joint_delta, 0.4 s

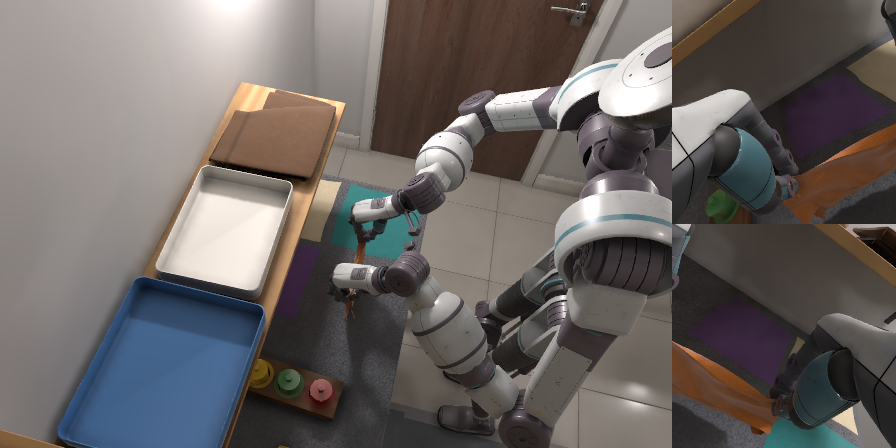R joints 40 36 -65 128 6 -90 71, 509 -25 168, 11 2 -99, 99 0 11, 0, tips 20 44 154, 31 58 153, 5 57 153. L joints 6 23 -16 132 5 -83 28, 515 167 171, 11 -2 -99, -99 0 -11, 0, tips 22 -39 152, 30 -56 153, 6 -56 151. Torso joints 569. Base. Camera 420 898 1522, 10 -57 -82, -97 -23 4

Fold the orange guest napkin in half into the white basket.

Rt505534486i497482492m502493496 Lt503474491i498515492m500504498 B500500500
